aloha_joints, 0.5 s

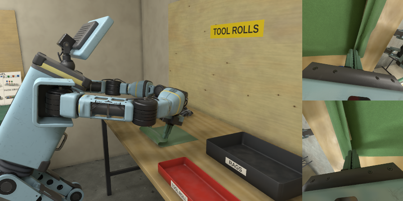R joints 113 33 -84 74 98 -105 -47, 544 -224 41, -36 1 -93, 93 -1 -36, 2. L joints 112 -4 -81 45 93 -105 -40, 549 -9 30, -38 0 -93, -93 1 38, 2. Torso joints 346. Base. Camera 50 -1236 501, 37 90 -24, 92 -39 -2
[1.951, -0.064, -1.409, 0.793, 1.626, -1.829, -0.700, 0.02, 1.980, 0.569, -1.471, 1.291, 1.713, -1.833, -0.812, 0.02, 0.346, 0.000, 0.000, 0.000]

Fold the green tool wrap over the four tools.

[1.948, -0.066, -1.410, 0.790, 1.622, -1.827, -0.702, 0.00, 1.979, 0.565, -1.470, 1.280, 1.716, -1.838, -0.819, 0.14, 0.346, 0.000, 0.000, 0.000]
